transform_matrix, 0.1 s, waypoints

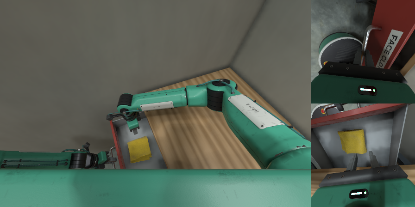R 442 118 828, -9 -4 -99, 91 39 -10, 36. L 309 240 699, 20 -52 -83, 32 -77 55, 12. Base. Head 0 54. Camera 127 3 1512, 58 0 -82, 0 -100 0
right matrix: -0.393 0.915 -0.094 0.442 0.920 0.391 -0.041 0.118 -0.001 -0.103 -0.995 0.828; gripper: 0.036
left matrix: 0.928 0.317 0.195 0.309 0.372 -0.770 -0.518 0.240 -0.014 0.553 -0.833 0.699; gripper: 0.012
base: 0.000 0.000 0.000
head: 0.002 0.950

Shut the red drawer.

right matrix: -0.393 0.918 -0.055 0.427 0.920 0.392 -0.025 0.091 -0.001 -0.060 -0.998 0.888
left matrix: 0.927 0.319 0.196 0.310 0.374 -0.775 -0.510 0.240 -0.011 0.546 -0.838 0.698; gripper: 0.000
base: 0.000 0.000 -0.001
head: -0.002 0.949
